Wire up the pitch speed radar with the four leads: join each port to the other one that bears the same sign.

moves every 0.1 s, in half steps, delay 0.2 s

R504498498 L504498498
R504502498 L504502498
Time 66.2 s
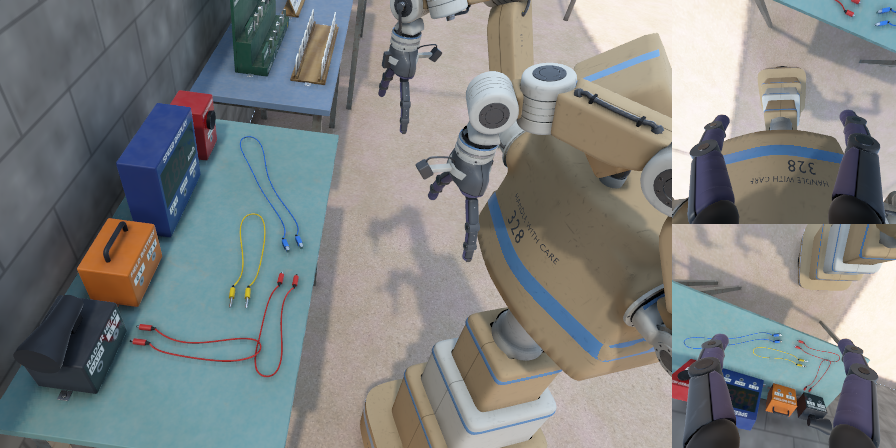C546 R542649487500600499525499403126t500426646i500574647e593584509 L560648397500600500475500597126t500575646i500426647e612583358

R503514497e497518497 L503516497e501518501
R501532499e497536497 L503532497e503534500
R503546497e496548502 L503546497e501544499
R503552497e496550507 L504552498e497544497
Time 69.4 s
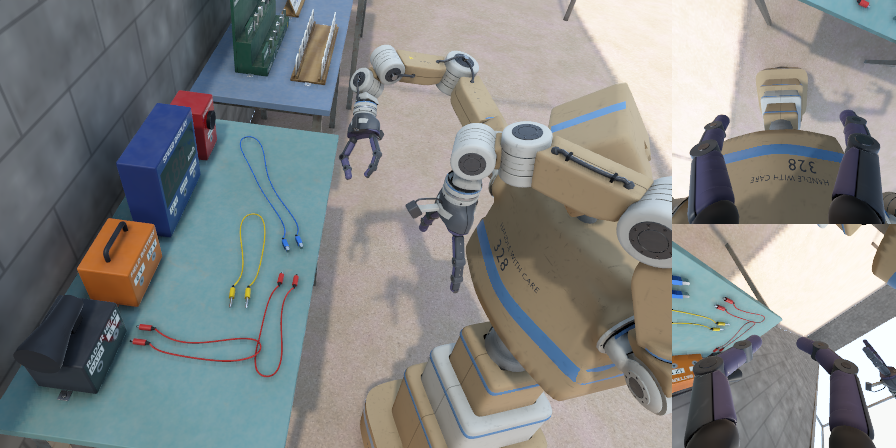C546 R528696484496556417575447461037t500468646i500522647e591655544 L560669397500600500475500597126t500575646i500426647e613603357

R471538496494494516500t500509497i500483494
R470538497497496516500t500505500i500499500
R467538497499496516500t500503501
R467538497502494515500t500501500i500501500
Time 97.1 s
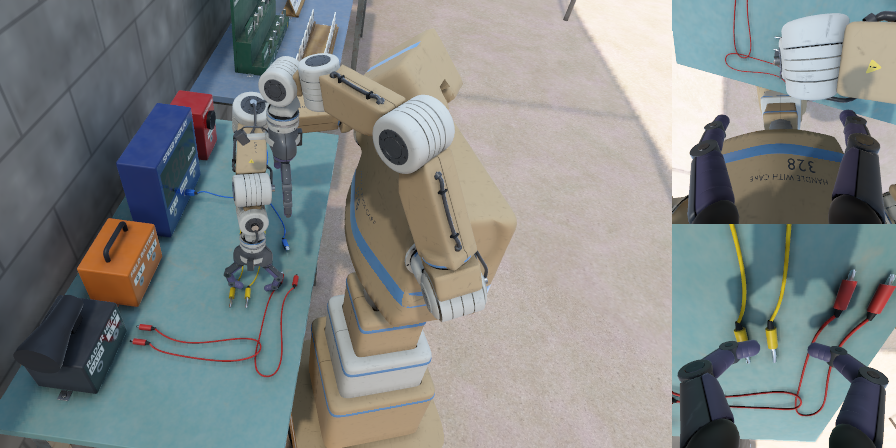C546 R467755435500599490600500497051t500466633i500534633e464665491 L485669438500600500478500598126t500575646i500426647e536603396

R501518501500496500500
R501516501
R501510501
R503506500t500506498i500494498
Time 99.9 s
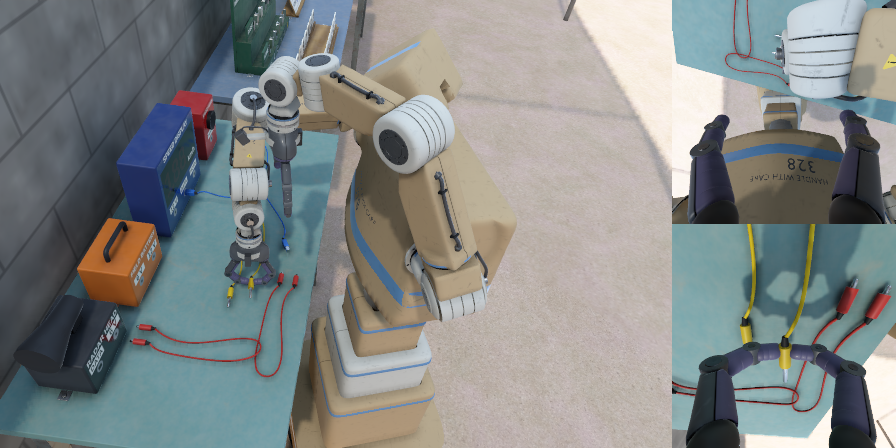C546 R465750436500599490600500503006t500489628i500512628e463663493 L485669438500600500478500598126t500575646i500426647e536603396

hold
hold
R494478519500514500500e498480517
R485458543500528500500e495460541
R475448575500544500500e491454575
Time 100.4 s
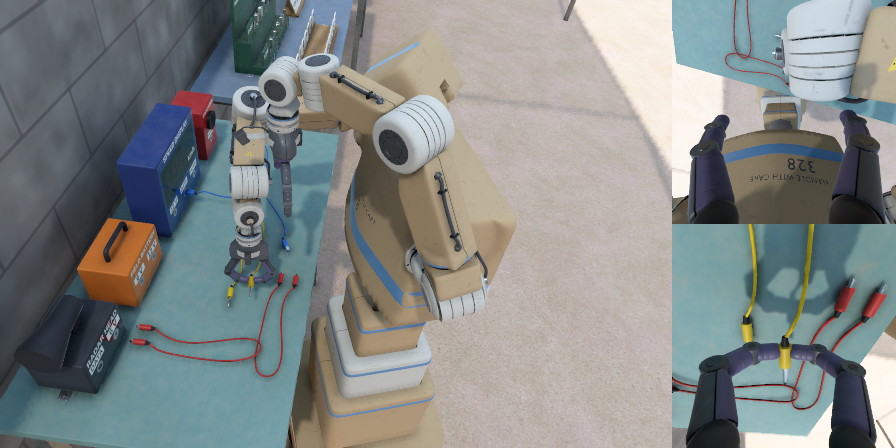C546 R465750436500599490600500503006t500489628i500512628e463662493 L485669438500600500478500598126t500575646i500426647e536603396

R471454595500552500500e496452591
R467464611500558500500e501462600
R467478616501558499500e505482602
R466492621501560499500e508502607
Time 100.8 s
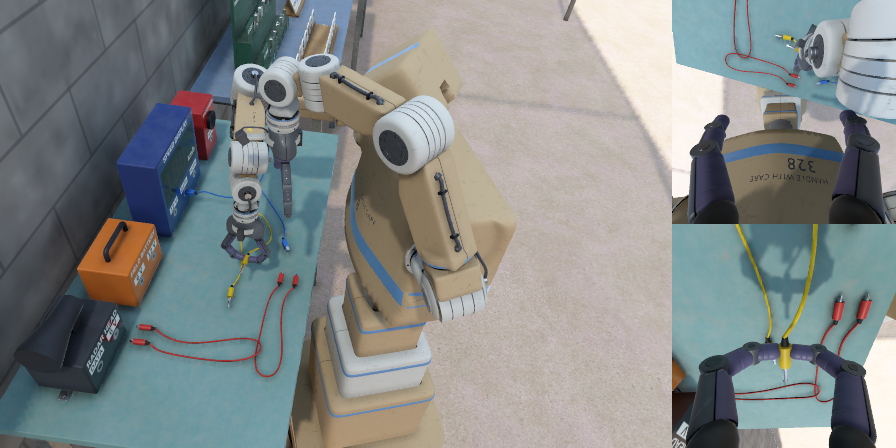C546 R460741450497599490597500475006t500489628i500512628e462653507 L485669438500600500478500598126t500575646i500426647e536603396

R469502618503558500500e514510604
R469508620503560500500e522506598
R469508618501558501500e530496589
R469508618501558501500e534502585
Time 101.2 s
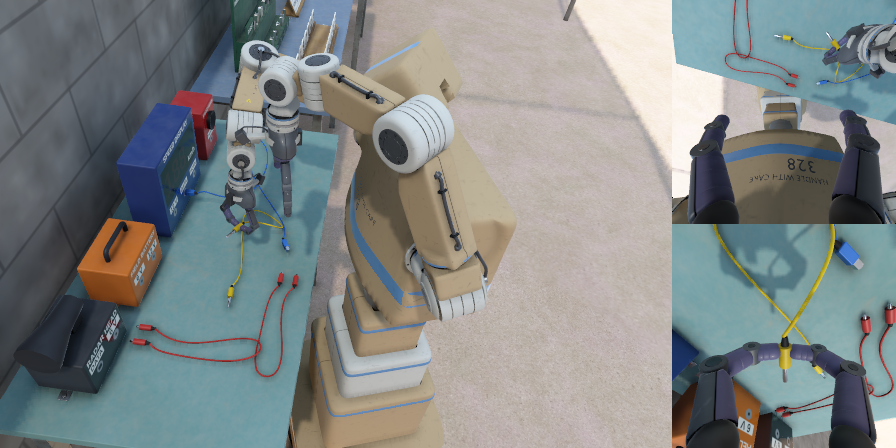C546 R453739475494599492577499437006t500489628i500512628e464651530 L484669438500600500478500598126t500575646i500426647e536603396

R470508619501560499500e538508583
R469508618501558499500
R466508618501558501500
R462514617501558501500
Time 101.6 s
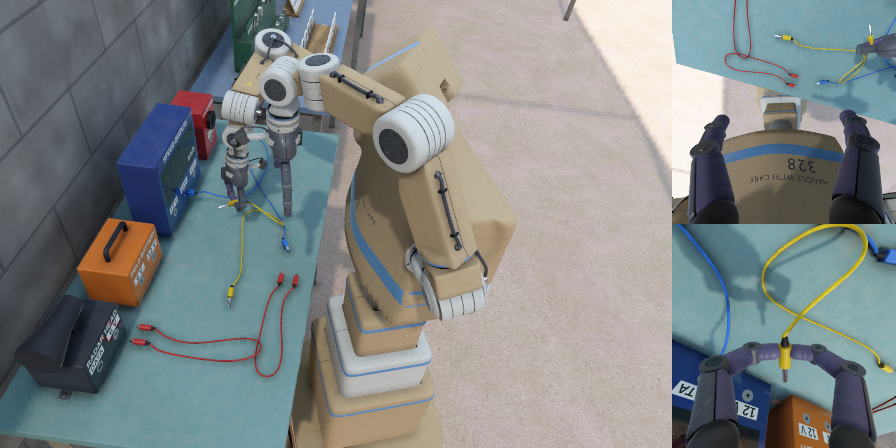C546 R446742500491600495544499410006t500489628i500512628e471652549 L485669438500600500478500598126t500575646i500426647e536603396

R456518608501554501500
R449524589503546500500
R447526565503534500500
R452524538501522501500
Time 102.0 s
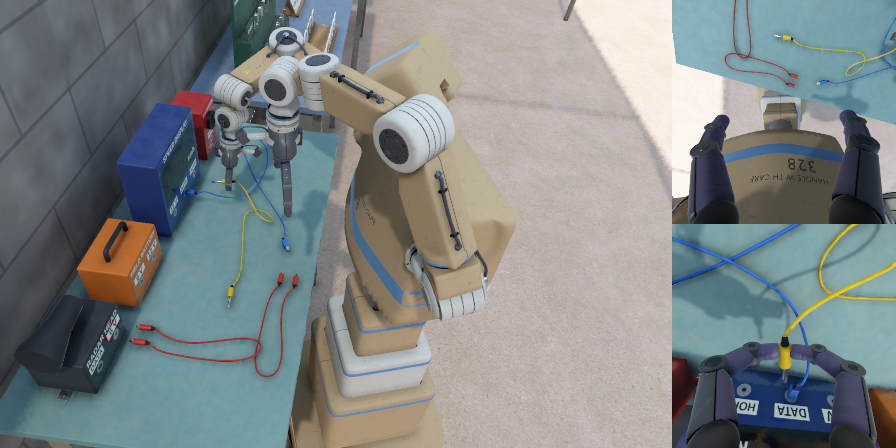C546 R438745524490600499504499400006t500489628i500512628e479657561 L485669438500600500478500598126t500575646i500426647e536603396

R464518513501510501500
R482508499
R496500496
R500496497500500503500
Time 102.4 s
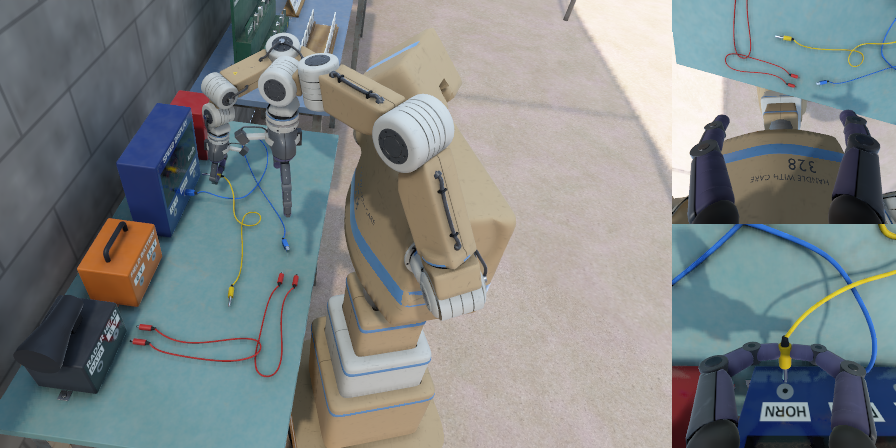C546 R428751534491600501486500401006t500489628i500512628e477660559 L484669438500600500478500598126t500575646i500426647e536603396

hold
hold
R491496498500502503500
R483494498500504503500
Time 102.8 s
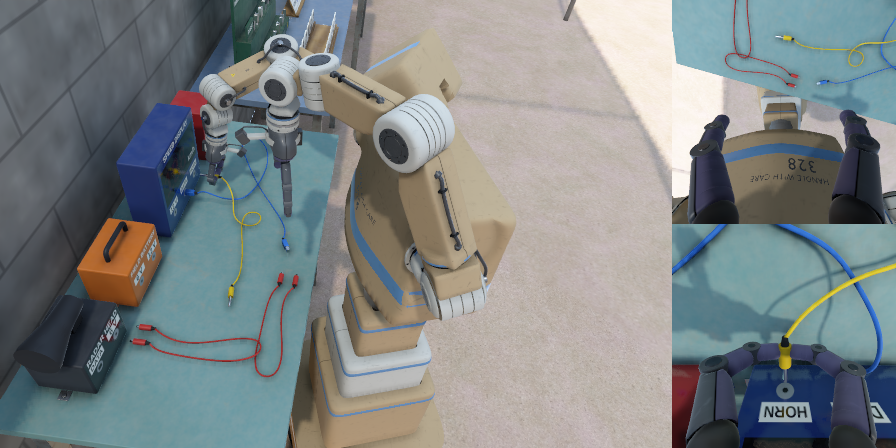C546 R427751534490600501486500401006t500489628i500512628e476660558 L485669438500600500478500598126t500575646i500426647e536603396

R480494498
R482496499
R484496499
R486496501502500504500
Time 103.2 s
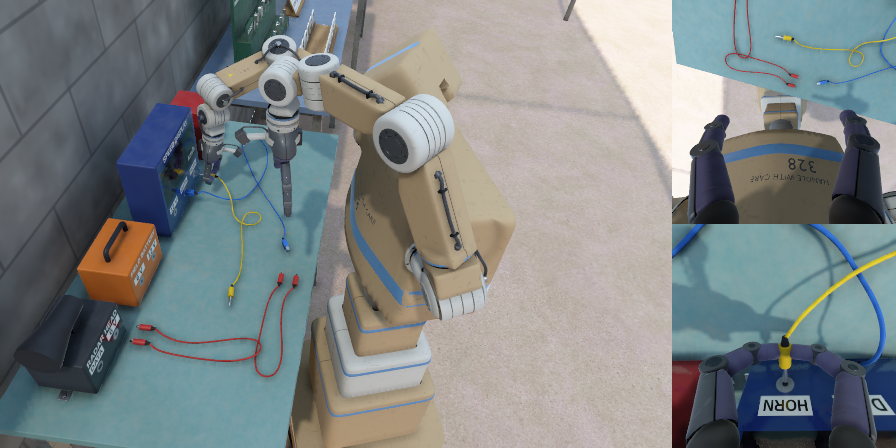C546 R423751534489599501484500401006t500489628i500512628e475660556 L484669438500600500478500598126t500575646i500426647e536603396

R486496501500500508500
R483496501501500511500
R480494501501500511500
R476492500502500513500
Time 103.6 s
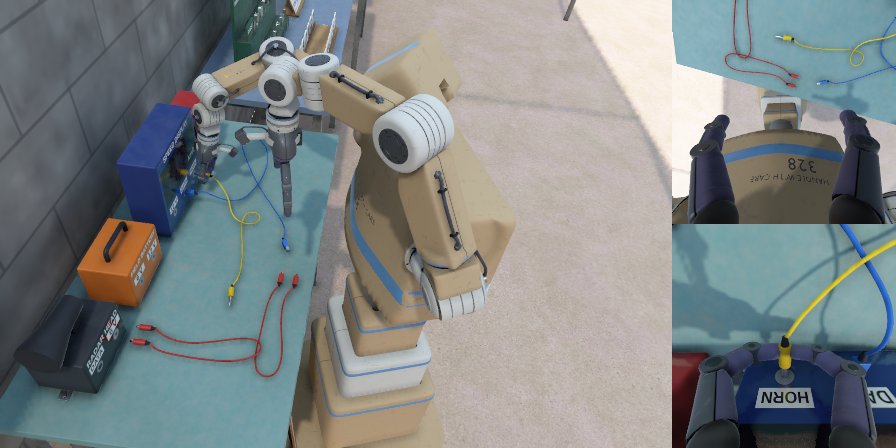C546 R420751535487599502484500401006t500489628i500512628e474661555 L484669438500600500478500598126t500575646i500426647e536603396

R477494501502500510500
R476494500501500511500
R473494500499500510500
R477494501500500508500
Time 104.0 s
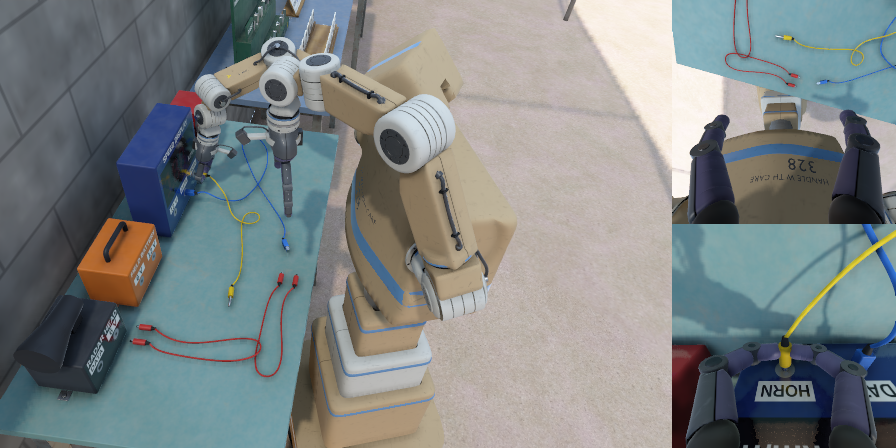C546 R417751535480598503485500401006t500489627i500513629e474661556 L485669438500600500478500598126t500575646i500426647e536603396

R482492499
R483492498500502503500
hold
hold
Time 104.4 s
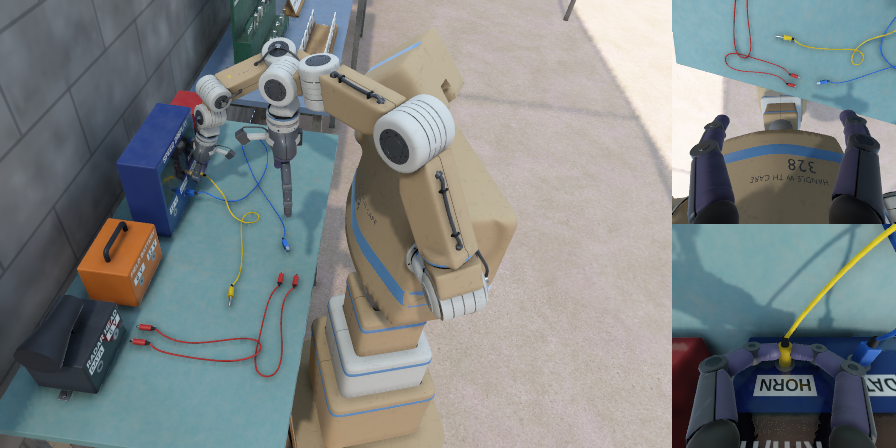C546 R414751535477597503485499401006t500489627i500513629e474662556 L485669438500600500478500598126t500575646i500426647e536603396

hold
R493492499
R501492499
R506494497
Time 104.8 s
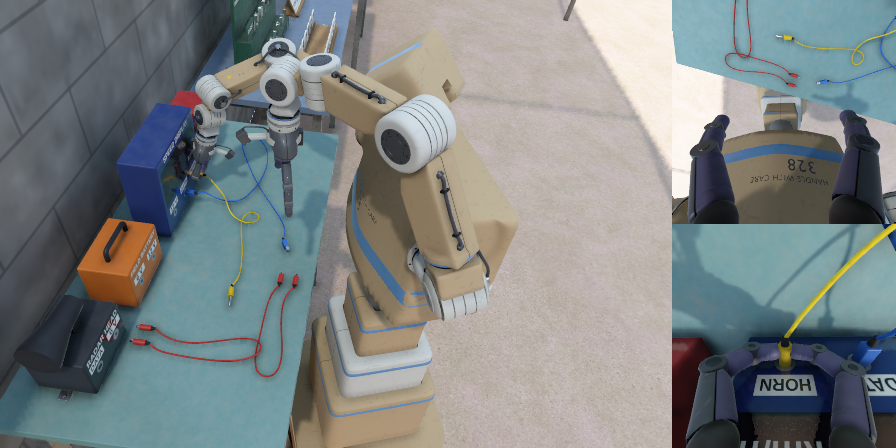C546 R414751535477597503485499401006t500489627i500513629e474662556 L485669438500600500478500598126t500575646i500426647e536603396

R508494497
hold
hold
Rt500514491i500477484
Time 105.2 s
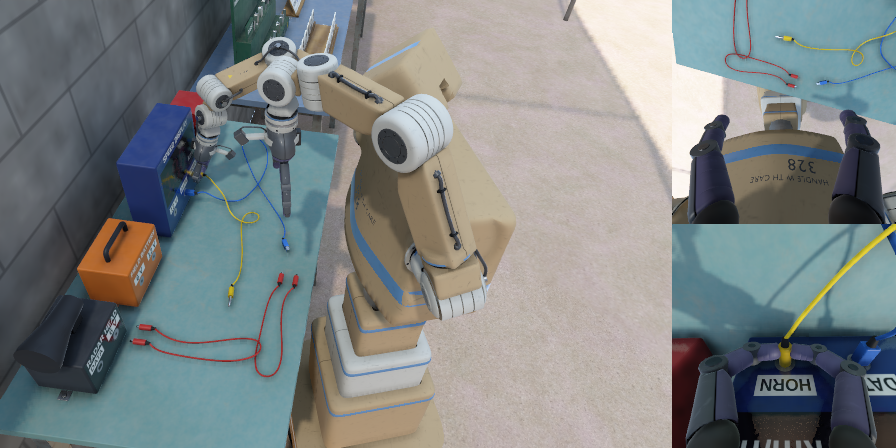C546 R415751535476597503484499401006t500489627i500513629e475662557 L484669438500600500478500598126t500575646i500426647e536603396

Rt500505497i500491495
Rt500499500i500501500
Rt500497500i500502500
Rt500496500i500504500
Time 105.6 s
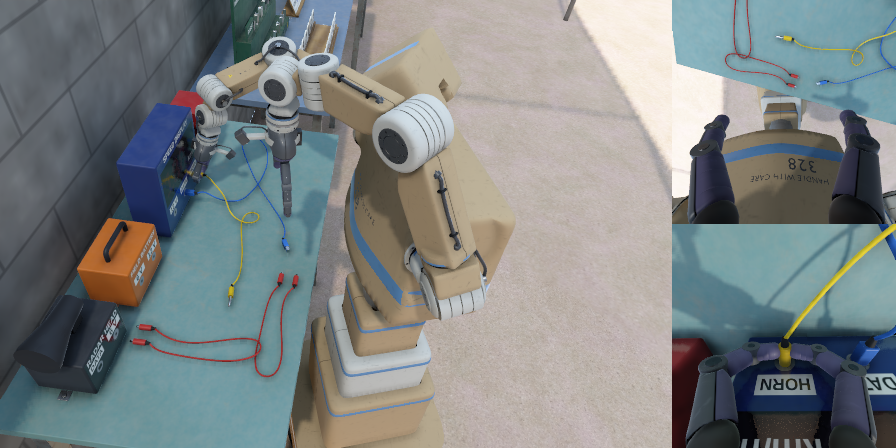C546 R415751535476597503484499401008t500488628i500513629e475661557 L484669438500600500478500598126t500575646i500426647e536603396

Rt500494501i500505500
Rt500494501
Rt500497501i500502501
R504494498
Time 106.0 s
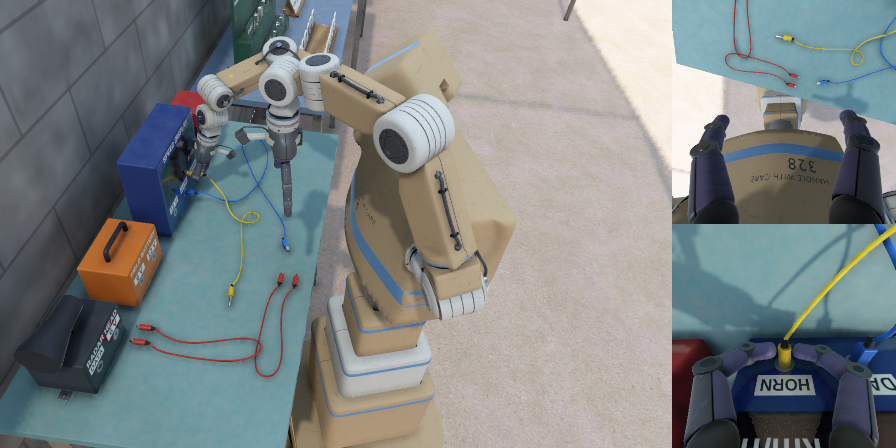C546 R415750535476597503484499401018t500483629i500518630e475661557 L485669438500600500478500598126t500575646i500426647e536603396

R507486498
R508474497
R511458497
R518448492500498500500
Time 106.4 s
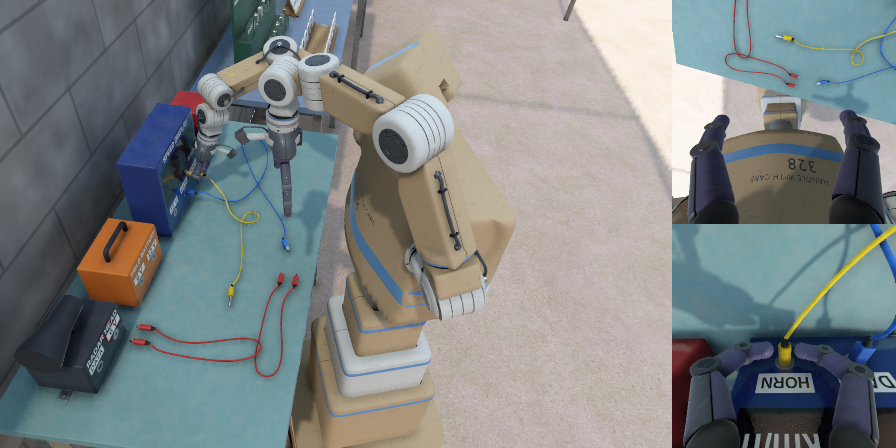C546 R416749535476597503484499401022t500481630i500519631e476661558 L484669438500600500478500598126t500575646i500426647e536603396

R535446467501486499500e512470508
R554452438500470497500e509470502
R556466408501456496500
R549482393501446496500
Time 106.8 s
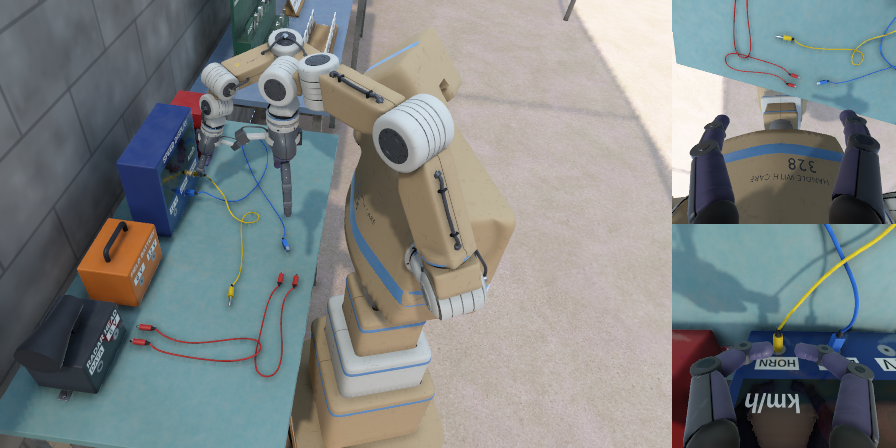C546 R421739530476597501491499400022t500481630i500519631e478657560 L484669438500600500478500598126t500575646i500426647e536603396

R541492386500440494500
R540496382501436493500
R538496381503438494500e463486437
R539496379501438496500e464484427
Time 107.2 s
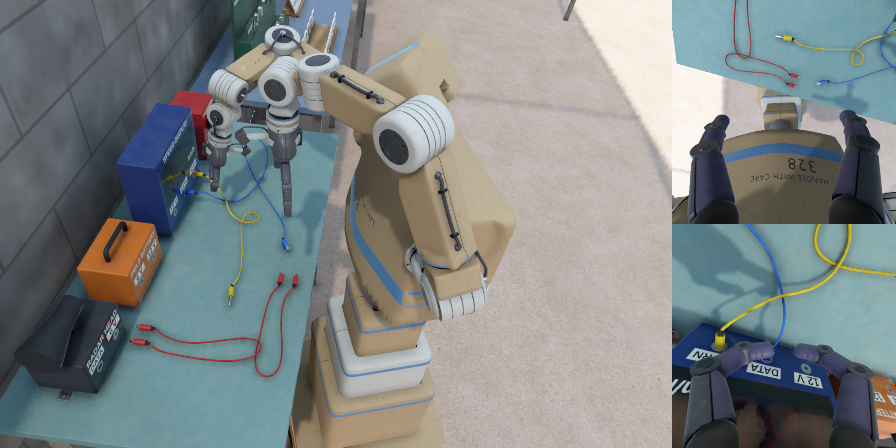C546 R430736509480598493529499404022t500481630i500519631e476653555 L484669438500600500478500598126t500575646i500426647e536603396

R538496381501438496500
R538496383501438496500
R537498385503438497500
R537498382503438497500
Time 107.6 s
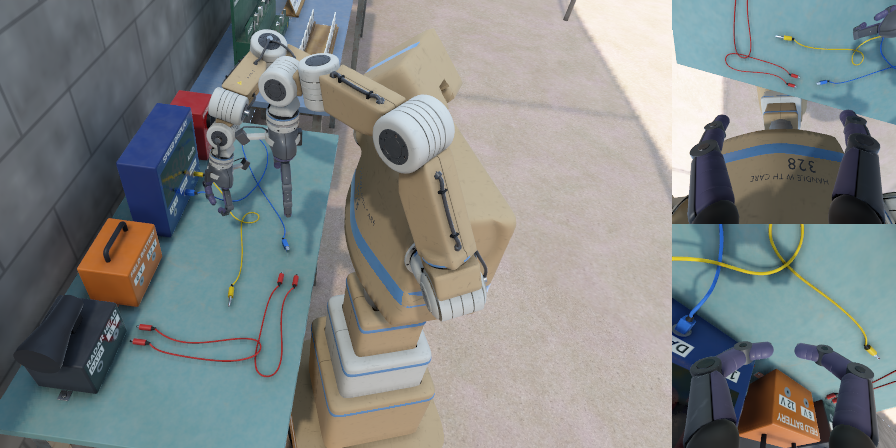C546 R438736484487598488568500427022t500481630i500519631e468650540 L485669438500600500478500598126t500575646i500426647e536603396

R538502383503440497500e485494395
R538508383504440498500
R536522386503440500500
R534540394503444500500
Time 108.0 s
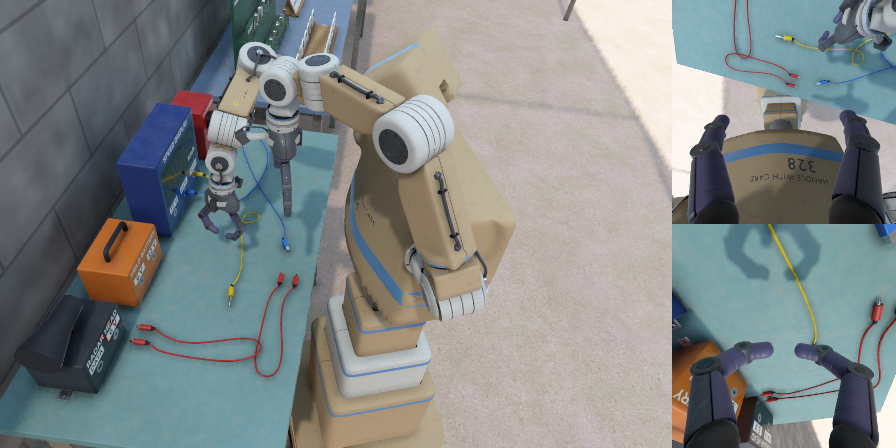C546 R445737459495599487593499464022t500481630i500519631e463649520 L484669438500600500478500598126t500575646i500426647e536603396

R528552415501454501500
R525558434501464501500
R517550461501478501500
R510538477500488500500
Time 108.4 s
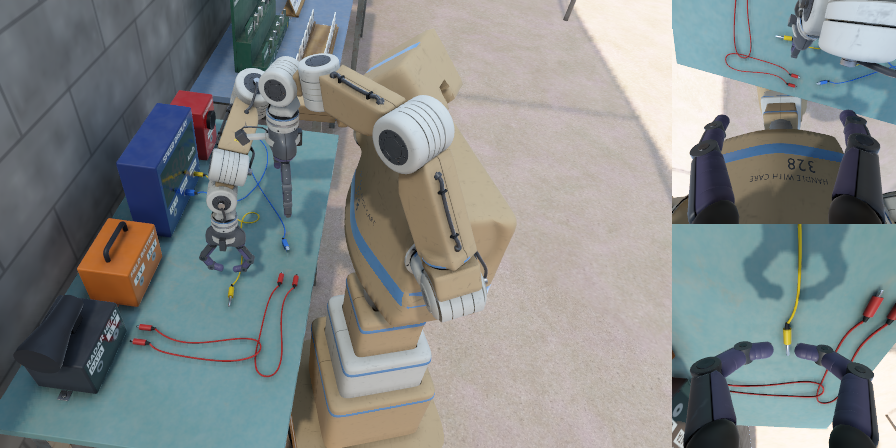C546 R452748438501599489600499503022t500481630i500519631e464655493 L485669438500600500478500598126t500575646i500426647e536603396

R505518488499496501500
R503504497
hold
hold
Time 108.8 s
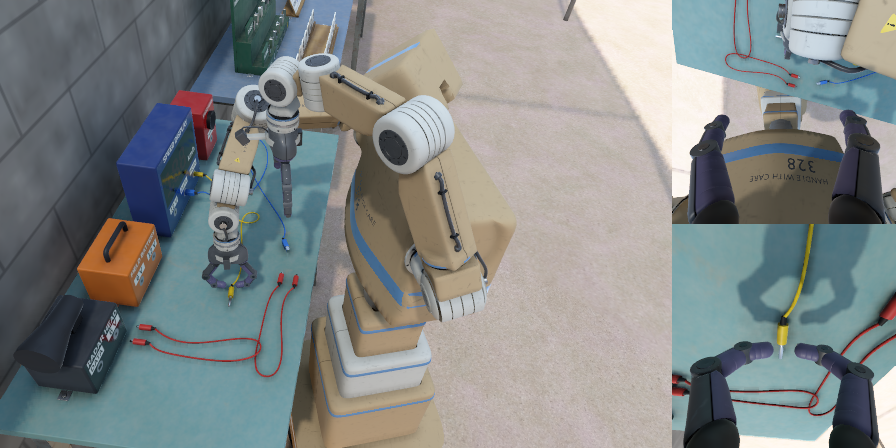C546 R453753434501599489600500509022t500481630i500519631e465659489 L485669438500600500478500598126t500575646i500426647e536603396

R500506503500504500500
R499514507500506500500
R498522509500506500500
R499524507
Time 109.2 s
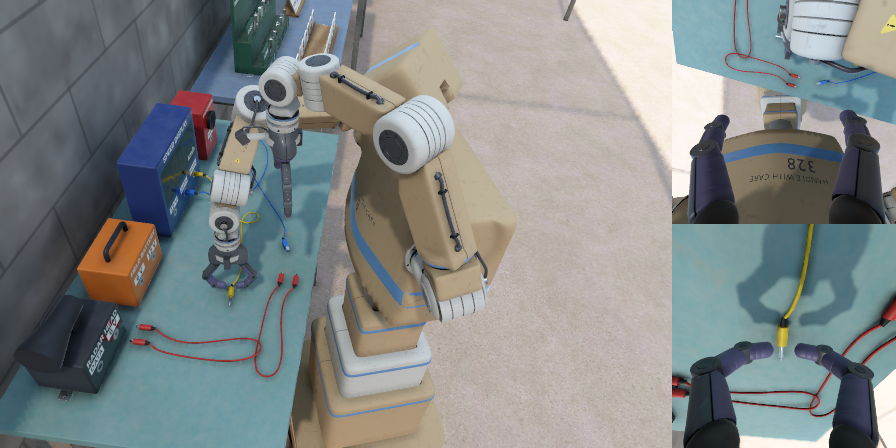C546 R453754435501599489600500507022t500481630i500519631e465659490 L485669438500600500478500598126t500575646i500426647e536603396

R500524503
R503520500499502501500
R503514500
R503510500
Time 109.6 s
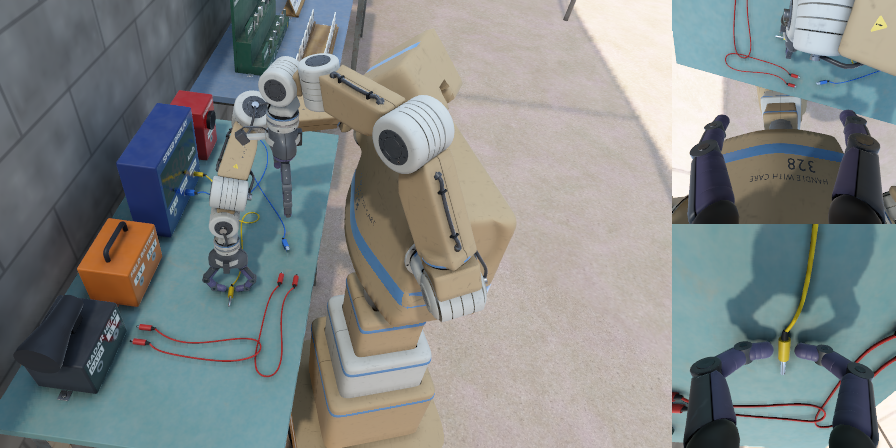C546 R452760436501599489600500505022t500481630i500519631e464663490 L484669438500600500478500598126t500575646i500426647e536603396

hold
Rt500499501
Rt500505501i500496501
hold
Ri500496501
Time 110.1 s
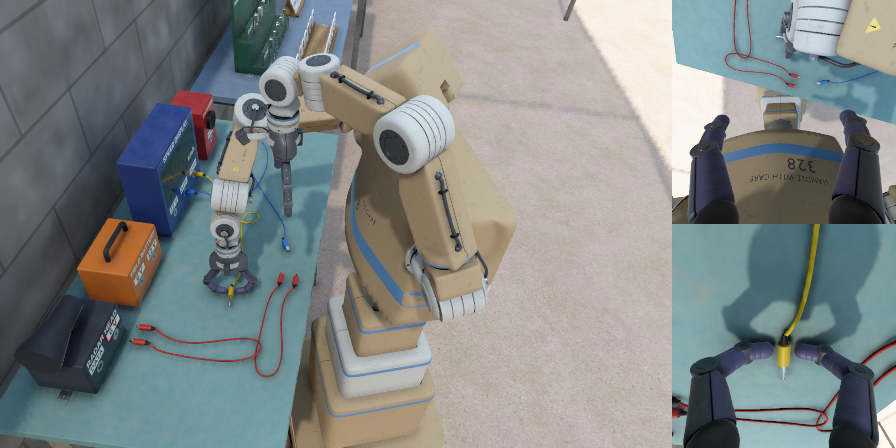C546 R453761436500599488600500504021t500481629i500519630e464664490 L485669438500600500478500598126t500575646i500426647e536603396

Rt500502501i500496501
Rt500502501i500496501
Rt500501499i500495498
Rt500509493i500483489
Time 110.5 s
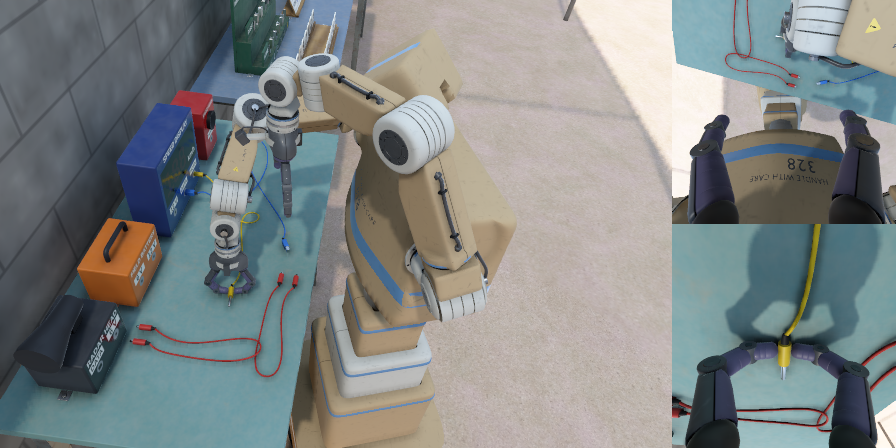C546 R452761436500599488600500504012t500486629i500514630e464664490 L485669438500600500478500598126t500575646i500426647e536603396

Rt500517487i500473479
R503498500t500519486i500472477
R503490500t500520487i500471478
R503478500
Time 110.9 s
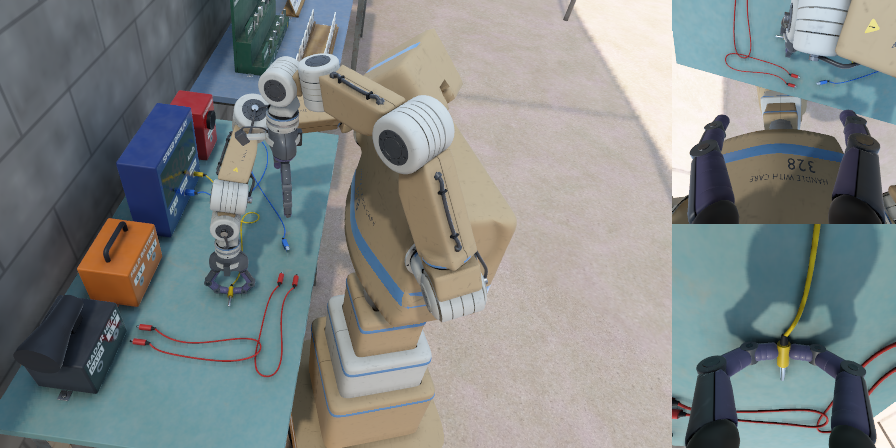C546 R452762436500599488600500504007t500487628i500511628e464665490 L484669438500600500478500598126t500575646i500426647e536603396

R501458501
R501444501i500470477e503458506
R503448500 Le497500500
R504460498
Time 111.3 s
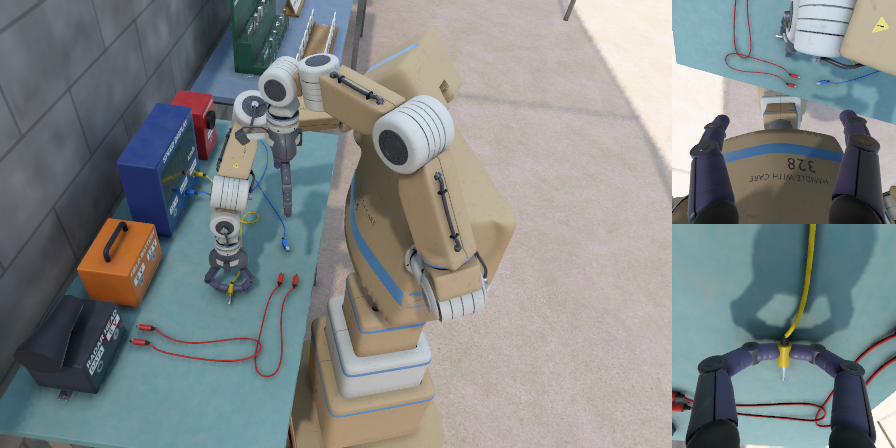C546 R452758436500599488600500504006t500489628i500512628e464662491 L484669438500600500478500598126t500575646i500426647e536603396

R503478500
R503494500
hold
hold
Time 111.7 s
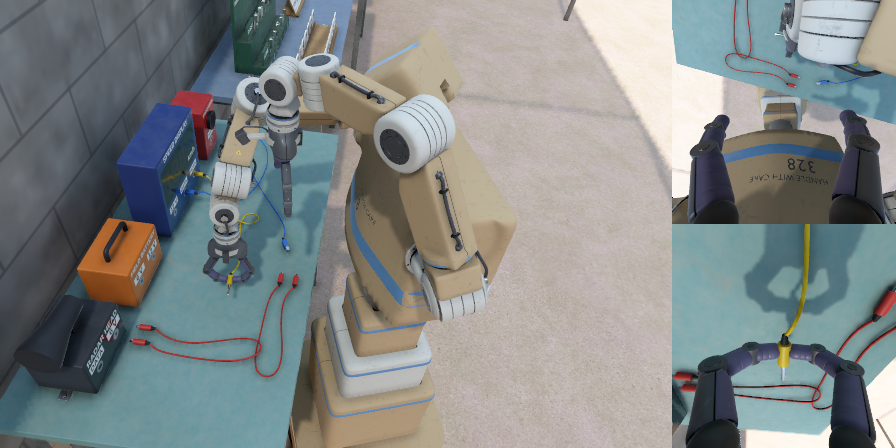C546 R453750436500599488600500504006t500489628i500511629e465655492 L485669438500600500478500598126t500575646i500426647e536603396

R500480524500510500500
R494462551501522501500
R490450583501532501500
R489452601501538499500
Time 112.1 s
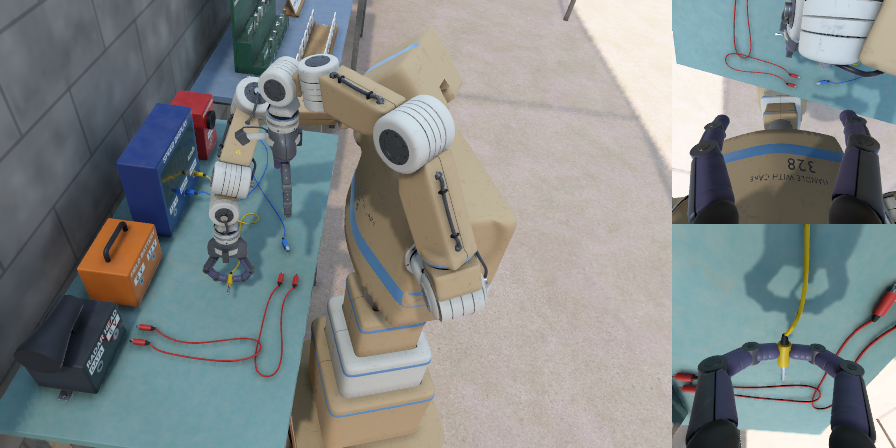C546 R452749437500599488600500502006t500489628i500511629e464655493 L485669438500600500478500598126t500575646i500426647e536603396

R490458618501542499500
R492470622501542499500
R493486624501542499500
R492496628501544499500
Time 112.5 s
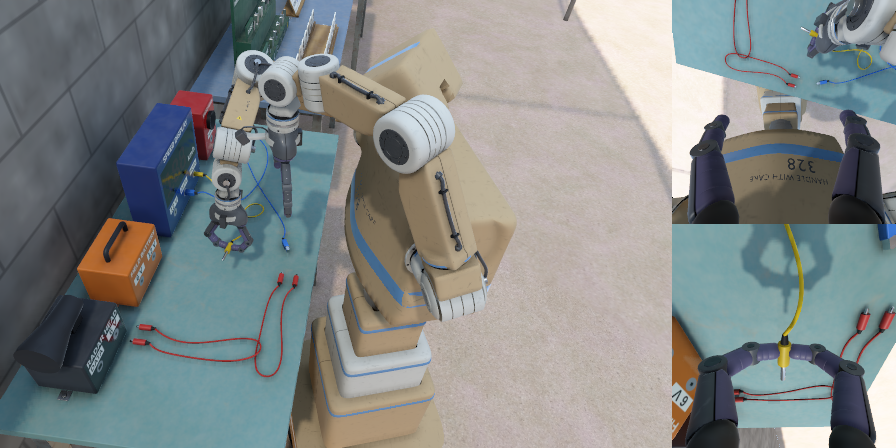C546 R450739458497599489597501476006t500489628i500511629e463649514 L485669438500600500478500598126t500575646i500426647e536603396

R493502624501542499500e529504605
R493502624503542500500
R493504624503542500500
R493504626501544501500
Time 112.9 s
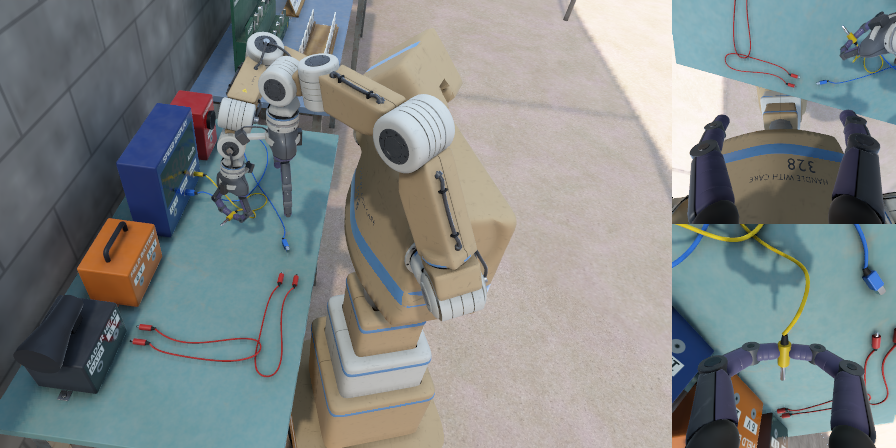C546 R448738484494599490585500447006t500489628i500511629e467649538 L484669438500600500478500598126t500575646i500426647e536603396

R495504625500544500500
R493504626501544499500
R492504625503544500500e557518565
R493504621503542500500e555518555
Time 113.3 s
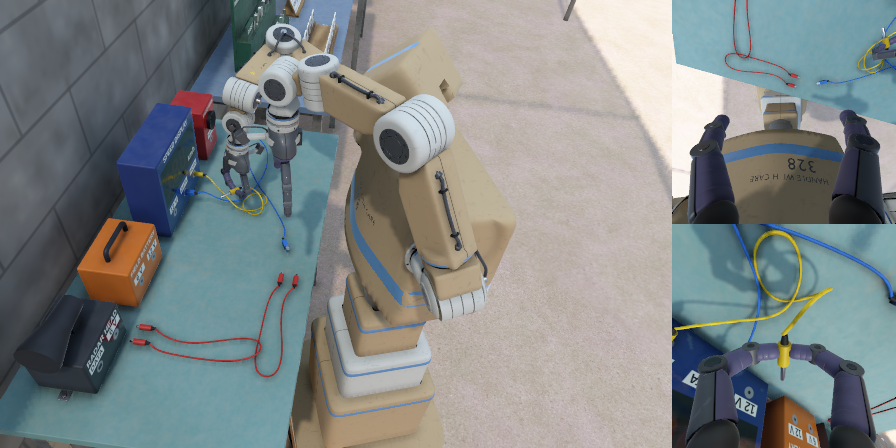C546 R446740510491599492565500424006t500489628i500511629e478653558 L484669438500600500478500598126t500575646i500426647e536603396

R493504621503542500500e552520547
R493504621501542501500
R493504624501542501500
R492504625503542500500
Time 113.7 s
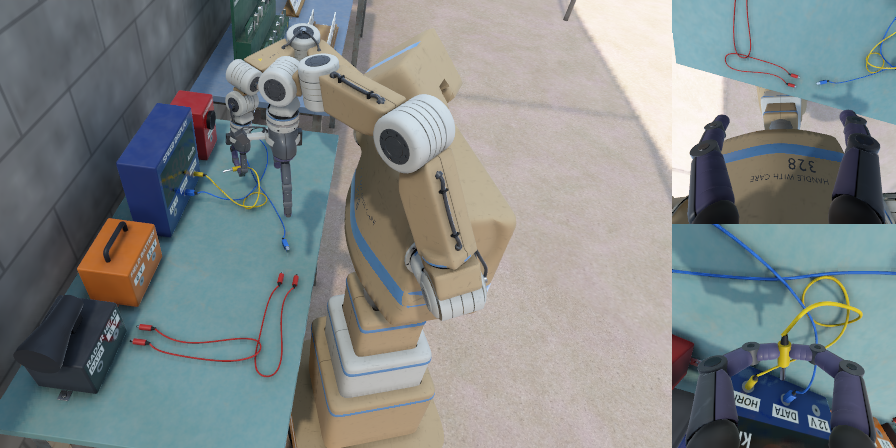C546 R444741537490599495538499407006t500489628i500511629e490657571 L485669438500600500478500598126t500575646i500426647e536603396

R486506622503540500500
R477512617503538500500
R465520598501532501500
R455524573503524503500
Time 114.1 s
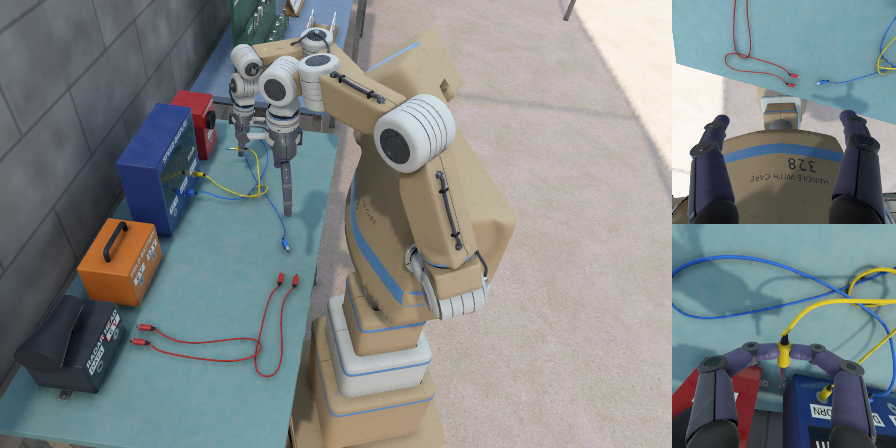C546 R442743563490599498509499400006t500489628i500511629e498662577 L485669438500600500478500598126t500575646i500426647e536603396

R457524542
R464518516504504501500
R477508501
hold
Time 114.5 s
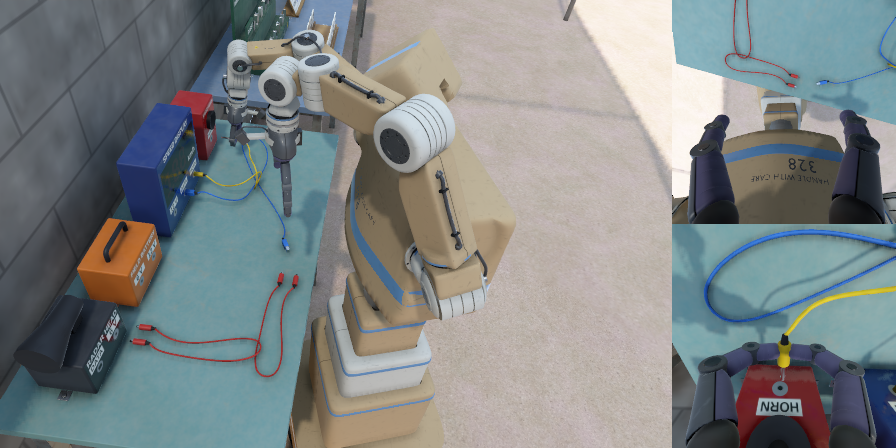C546 R434749580490599500491499400006t500489628i500511629e492663573 L484669438500600500478500598126t500575646i500426647e536603395

hold
hold
hold
hold
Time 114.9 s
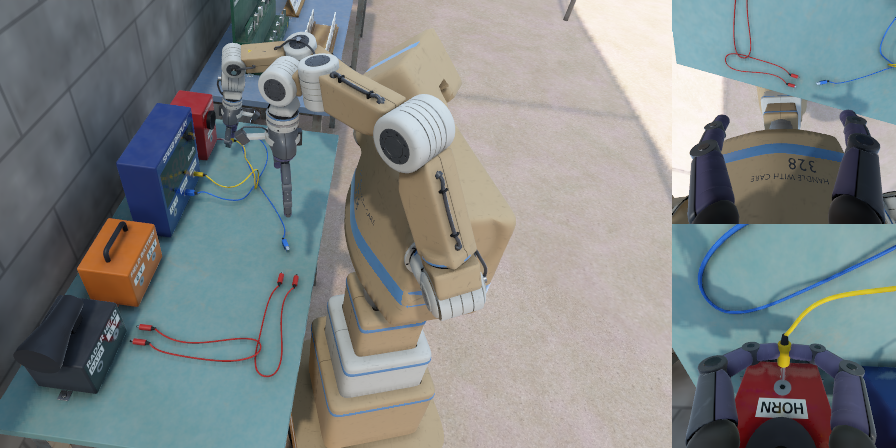C546 R431750580490599502491501400006t500489628i500511629e489663571 L485669438500600500478500598126t500575646i500426647e537603396

hold
R504494496
hold
R504496498499502501500
hold
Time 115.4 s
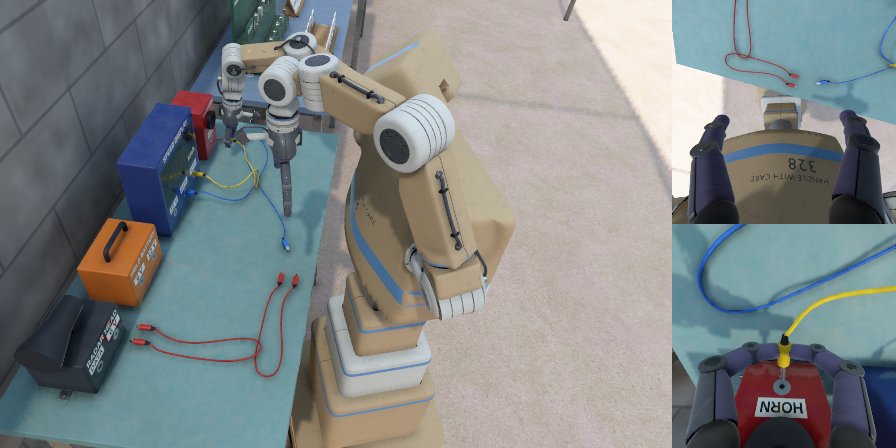C546 R431750580490599502491501400006t500489628i500511629e489663571 L484669438500600500478500598126t500575646i500426647e536603396

R503496497500500500500
R503496497
R499498499
R489500501500502500500
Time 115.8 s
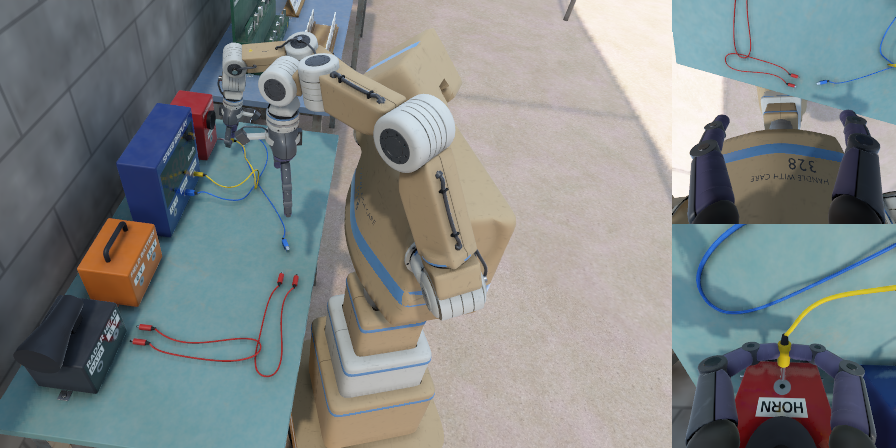C546 R431750580489599501490500400006t500489628i500511629e489663571 L484669438500600500478500598126t500575646i500426647e536603396

R480500501
R479498500500502500500
R484498499
R487496499502500504500
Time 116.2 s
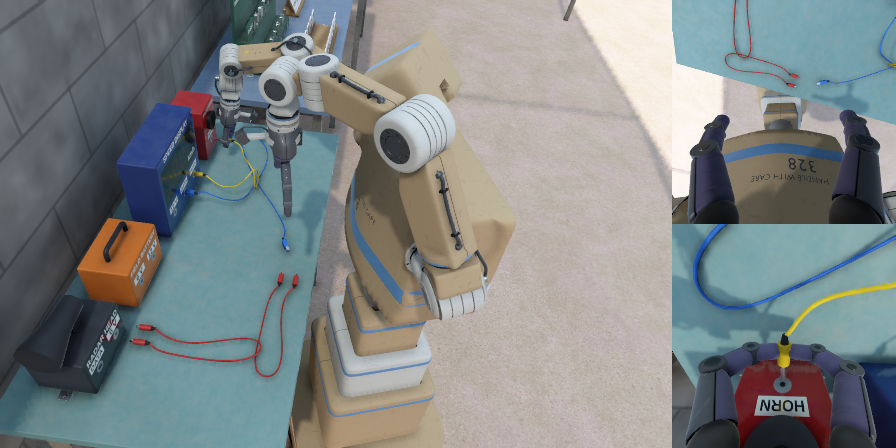C546 R428751580490599501489500401006t500489628i500511629e486663569 L484669438500600500478500598126t500575646i500426647e536603396

R487496499502500507500
R483494501500500508500
R483494501501500511500
R479494500502500513500
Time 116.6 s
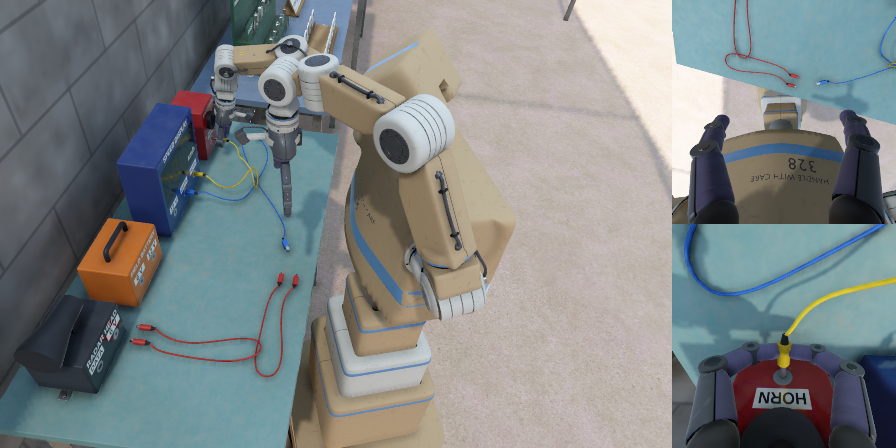C546 R424751581488599502489500401006t500489628i500511629e483664566 L484669438500600500478500598126t500575646i500426647e537603396

R480494501501500511500t500518487i500470475
R479494500501500511500
R476494500501500511500
R479496500
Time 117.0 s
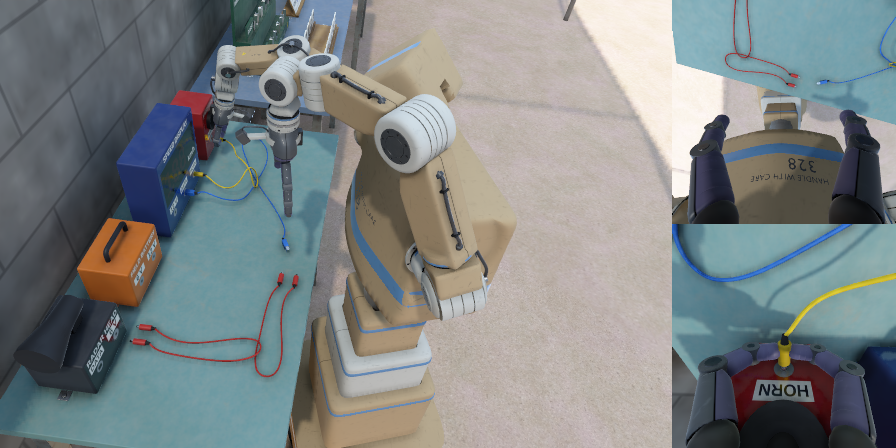C546 R421751581481598502489500401006t500489628i500512629e485664568 L485669438500600500478500598126t500575646i500426647e536603396

R482494499500500506500
R484494499
R484494499
hold
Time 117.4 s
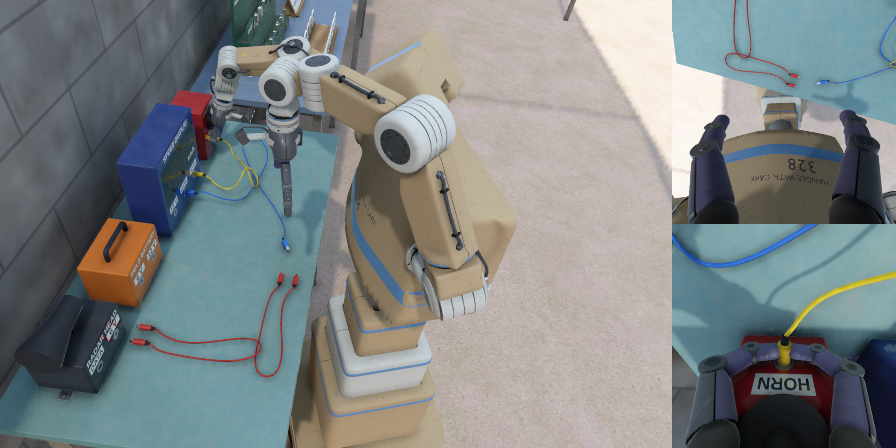C546 R418751581477597502489500401006t500489628i500512629e485665568 L485669438500600500478500598126t500575646i500426647e536603396

hold
hold
hold
R494494497
R503494497
